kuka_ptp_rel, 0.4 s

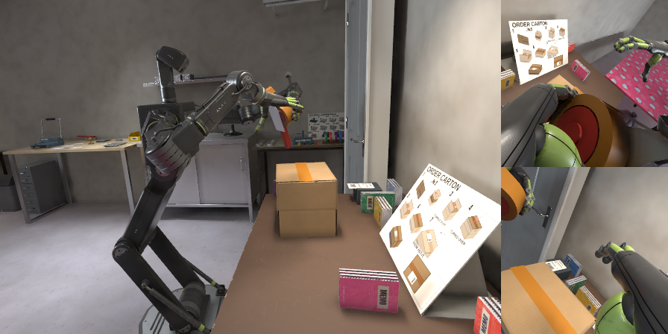R joints 60 68 -27 113 96 -67 14, 467 -242 429, 16 39 -91, 83 45 34, 96, tips 15 -36 106, 21 130 107, 4 130 108, -13 131 105, -31 125 83. L joints 83 30 -54 61 128 -90 17, 505 78 447, -71 -54 -45, -65 74 13, 96, tips 16 11 123, 22 -112 121, 4 -108 125, -12 -105 122, -27 -100 105. Torso joints 465. Base. Camera 425 -1283 528, -6 97 -23, 100 4 -7

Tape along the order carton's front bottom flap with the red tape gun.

R: PTP_REL {A1 3.62, A2 -3.40, A3 -0.27, A4 12.18, A5 -3.84, A6 -0.41, A7 -0.89}
L: PTP_REL {A1 -1.36, A2 2.26, A3 -0.04, A4 4.99, A5 1.37, A6 7.48, A7 16.60}
L: GRIP(90.3)
